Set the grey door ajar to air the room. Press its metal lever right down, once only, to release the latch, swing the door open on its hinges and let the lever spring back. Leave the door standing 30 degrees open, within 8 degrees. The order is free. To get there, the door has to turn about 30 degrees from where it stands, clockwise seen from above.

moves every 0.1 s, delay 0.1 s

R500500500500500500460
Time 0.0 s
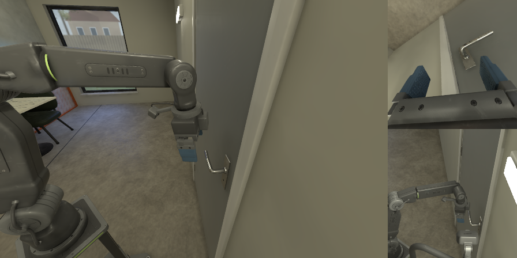C532 R499561326514599509516488598094

R500502503501502499500
R499506507502505498500
R498511514503509497500
R498515520505513495500
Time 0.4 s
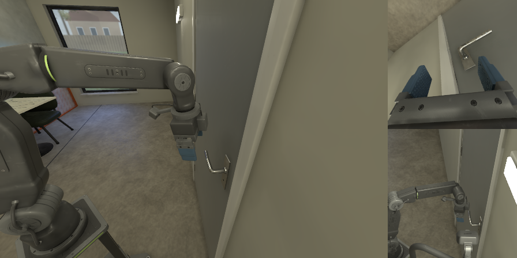C532 R499563329517598511523486596079

R498517522506516493500
R498518522506517493500
R499518521506517493500
R499517520507517493500
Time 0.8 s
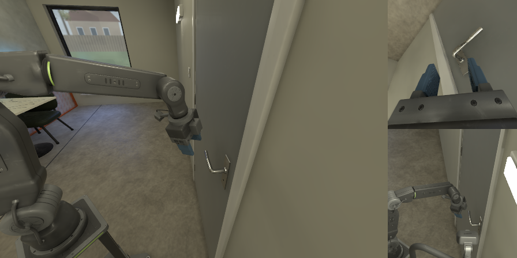C532 R498570337528595513541476588054

R500515518507517493500
R501515516506517493500
R501514514506517493500
R501514513507517493500
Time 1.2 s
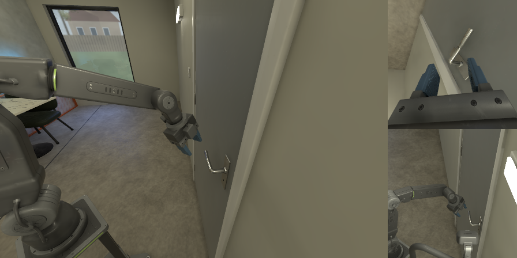C532 R498576344541590513558463573054

R502513512507517493500
R503512511507517493500
R504511509507517493500
R504510507507518493500
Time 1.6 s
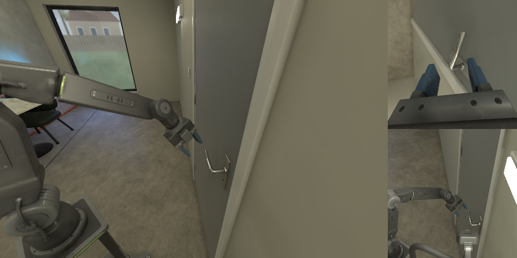C532 R499581349553584511569450553054

R505510505506518494500
R505509504506517493500
R506508503507517493500
R506507502507517493500
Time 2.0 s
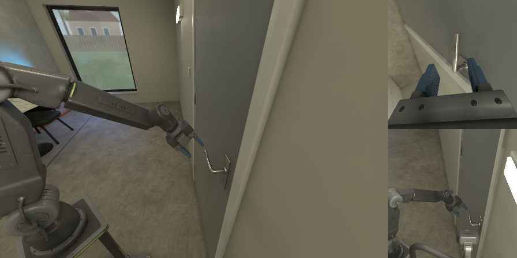C532 R501586351562578503574440530054

R505506501505514495500
R504504499504509496500
R503501499502505498500
R501500499501502499500
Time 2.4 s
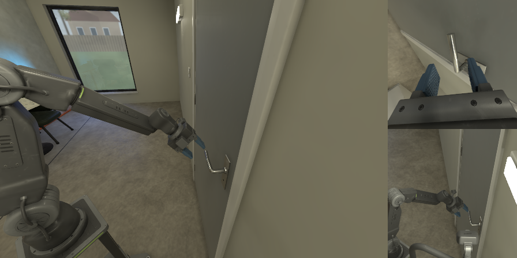C532 R503588352568573498573433513054

hold
hold
R501501500
R506505499
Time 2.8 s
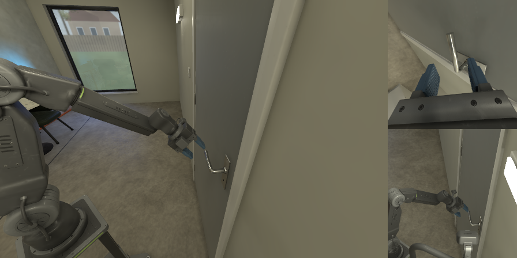C532 R503588352568573497573433512054

R511510499
R517515499
R522520499
R522521498
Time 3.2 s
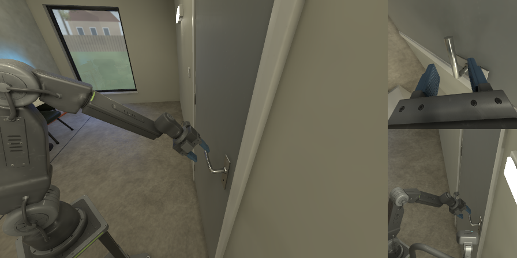C532 R510594351568573497573433512054

R518519499500500500468
R512513499
R508508499
R504504500
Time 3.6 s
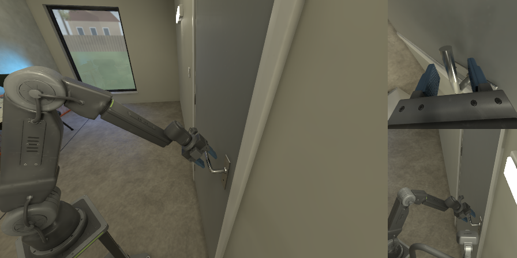C532 R516600351568573497573433512053

hold
hold
R500499500500500500465
hold
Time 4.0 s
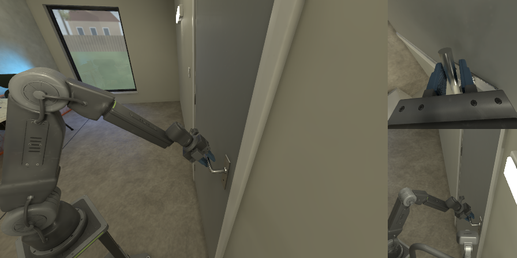C532 R517600351568573497573433512022

hold
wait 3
R500502500497501499500
R500504499493501499500
R500507498487501498500
